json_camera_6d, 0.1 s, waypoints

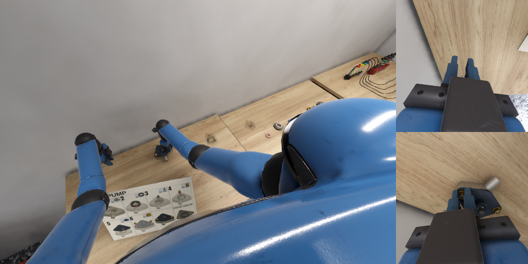R -185 99 977, 0 58 82, -32 77 -54, 13. L -502 168 851, 0 57 82, 19 80 -56, 20. Base. Head -28 55. Camera 910, 0 -57 -82
{"right": {"position": [-0.185, 0.099, 0.977], "rotation": [0.946, 0.262, -0.190, -0.323, 0.774, -0.544], "gripper": 0.013}, "left": {"position": [-0.502, 0.168, 0.851], "rotation": [0.982, -0.154, 0.107, 0.187, 0.805, -0.563], "gripper": 0.020}, "base": [0.000, 0.000, 0.000], "head": [-0.488, 0.959]}

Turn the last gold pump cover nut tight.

{"right": {"position": [-0.185, 0.098, 0.977], "rotation": [0.942, 0.271, -0.197, -0.335, 0.771, -0.542], "gripper": 0.023}, "left": {"position": [-0.502, 0.169, 0.852], "rotation": [0.984, -0.145, 0.103, 0.178, 0.803, -0.568], "gripper": 0.020}, "base": [0.000, 0.000, 0.000], "head": [-0.486, 0.959]}
